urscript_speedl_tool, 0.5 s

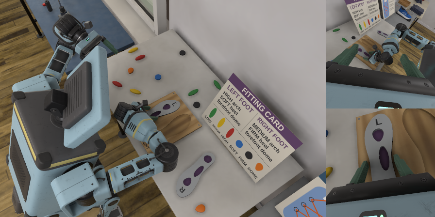R -90 1209 716, 59 71 37, 54 -1 -84, 67. L -260 849 767, 73 49 -48, -51 -6 -86, 110. Base. Camera 1237, -2 85 52, 100 3 0

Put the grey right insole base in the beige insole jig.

speedl(in_tool([0.061, 0.057, -0.050, 0.37, -0.14, -0.42]), a=5) # right
rq_move(58) # right
speedl(in_tool([0.000, 0.000, 0.000, 0.00, 0.00, 0.00]), a=5) # left
rq_move(0) # left
set_base([0.000, 0.000, 0.000])
